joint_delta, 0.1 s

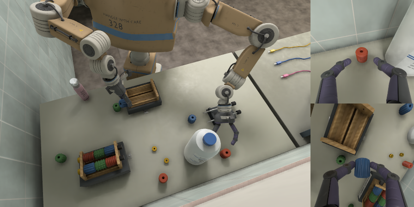R joints 106 -9 -99 72 -70 16 121, 402 51 163, 6 22 -97, 58 78 21, 33, tips 0 -24 146, 0 26 147. L joints 79 79 -128 105 18 -38 -172, 466 536 56, 82 23 -53, 27 -96 0, 56, tips 0 37 146, 0 -36 147. Torso joints 537. Base. Camera 736 261 882, -44 -9 -90, -21 98 0

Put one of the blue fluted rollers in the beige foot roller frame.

R448522553537514519593485t500511497i500483495 L499499500499501500500501t500500500i500500500 B500500500
